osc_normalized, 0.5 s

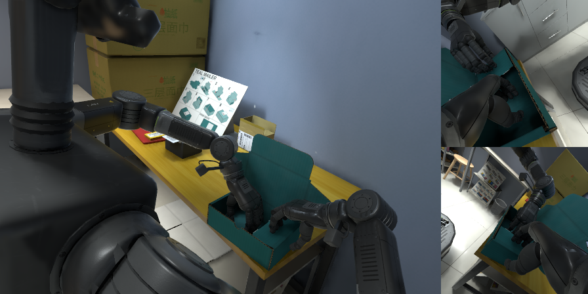R 478 -168 70, 1 25 -97, 4 97 25, 45, tips 15 18 125, 21 77 126, 4 79 126, -12 77 121, -28 79 110. L 479 -31 18, 0 3 -100, 4 100 3, 36, tips 15 -22 124, 21 -72 126, 4 -72 126, -13 -72 122, -27 -74 109. Base. Camera -44 -362 549, 70 57 -43, 67 -74 10

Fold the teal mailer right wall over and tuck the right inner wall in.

[-0.001, 0.029, -0.017, 0.000, 0.000, 0.000, 0.08, 0.000, 0.000, 0.000, 0.000, 0.000, 0.000, 0.000, -0.011, 0.007, 0.000, 0.000, 0.000, 0.000, 0.000, 0.000, 0.000, 0.000, 0.000, 0.000, 0.000, 0.000, 0.13, 0.000, 0.000, 0.000, -0.005, -0.006, -0.002, 0.000, 0.000, 0.000, 0.000, 0.000, 0.000, 0.000, 0.000, 0.000, 0.000, 0.000, 0.000]
